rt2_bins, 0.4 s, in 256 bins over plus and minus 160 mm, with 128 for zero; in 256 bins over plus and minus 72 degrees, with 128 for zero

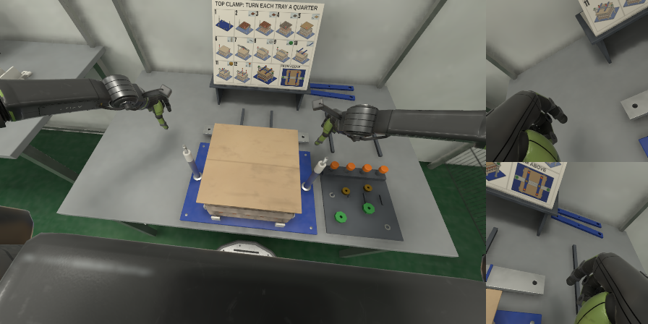R 540 -221 893, 7 17 -98, 94 -34 1, 47, tips 15 4 124, 15 89 126, 6 43 74, -10 40 66, -21 39 60. L 549 331 902, 0 -10 -100, -99 -16 2, 46, tips 16 -5 124, 15 -89 125, 6 -44 75, -10 -40 66, -22 -39 59. Base. Camera 91 8 1414, 50 5 -86, 10 -99 0

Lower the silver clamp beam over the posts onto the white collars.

0 174 138 75 128 129 150 131 128 128 128 128 128 128 128 128 128 128 128 128 128 128 128 169 73 71 123 127 118 132 128 128 128 128 128 128 128 128 128 128 128 128 128 128 128 128 128 128
